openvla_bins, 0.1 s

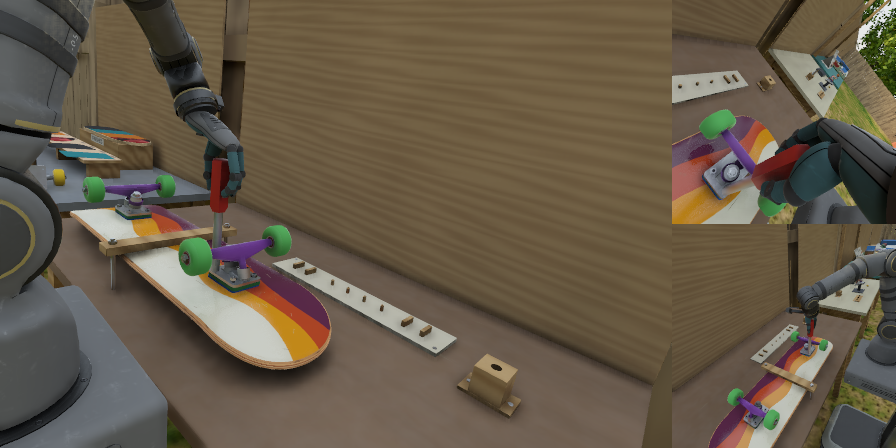R -184 -60 631, -15 95 28, 82 28 -50, 30, tips 12 18 105, 18 60 106, 3 61 105. Base. Camera 377, 14 -95 -28

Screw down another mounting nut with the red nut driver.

128 127 128 134 85 116 123 128 128 128 128 128 128 128 128 128 128 128 128
